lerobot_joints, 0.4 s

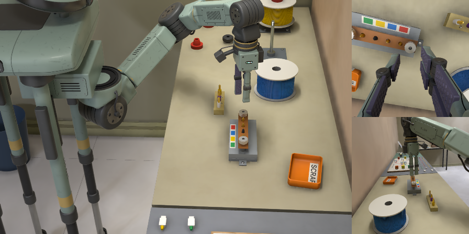R joints -53 114 62 99 59 111 111, 646 -21 854, 0 0 -100, -20 98 0, 34. Torso joints 369. Base. Camera 579 -1369 1719, -8 81 -58, 100 7 -4
{"j1.pos": -53.4, "j2.pos": 114.4, "j3.pos": 61.8, "j4.pos": 98.5, "j5.pos": 59.5, "j6.pos": 111.4, "j7.pos": 111.4, "grip.pos": 28, "t1.pos": 369.3, "forward.pos": 0.0, "left.pos": 0.0, "turn_left.pos": 0.0}

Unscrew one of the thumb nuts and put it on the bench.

{"j1.pos": -55.4, "j2.pos": 114.1, "j3.pos": 64.9, "j4.pos": 102.6, "j5.pos": 59.7, "j6.pos": 106.8, "j7.pos": 98.4, "grip.pos": 28, "t1.pos": 369.3, "forward.pos": -0.1, "left.pos": 0.1, "turn_left.pos": 0.0}
